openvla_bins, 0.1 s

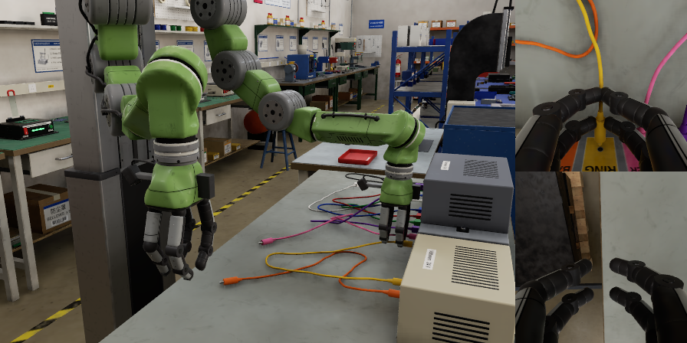R -106 130 682, 1 97 25, 41 -23 88, 18, tips 18 -17 147, 18 17 147, -18 17 147, -18 -17 147. L 315 156 1117, -1 97 26, 42 -23 88, 0, tips 18 4 146, 18 -5 146, -18 -11 146, -18 11 146. Base. Camera 487, -2 -97 -25

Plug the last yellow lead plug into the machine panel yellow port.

128 128 128 128 128 128 36 128 128 128 128 128 128 128 128 128 128 128 128 130 128 127 128 128 128 0 128 128 128 128 128 128 128 128 128 128 128 128 128 128 128
